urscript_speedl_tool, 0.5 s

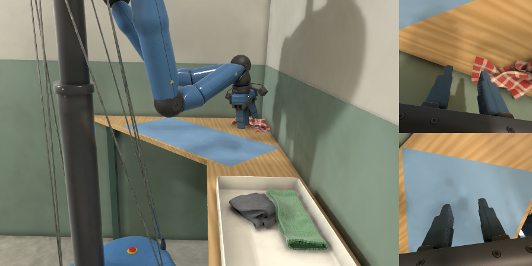R 174 319 1237, 11 99 6, -43 10 -90, 39. L 254 343 1500, 36 93 10, -25 0 97, 39. Base. Camera 1241, 1 28 96, 100 -2 0

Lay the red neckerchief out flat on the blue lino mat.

speedl(in_tool([-0.017, -0.028, 0.002, 0.01, -0.02, -0.27]), a=5) # right
rq_move(148) # right
speedl(in_tool([-0.015, 0.036, 0.010, 0.00, -0.04, 0.00]), a=5) # left
rq_move(148) # left
set_base([0.000, 0.000, 0.000])
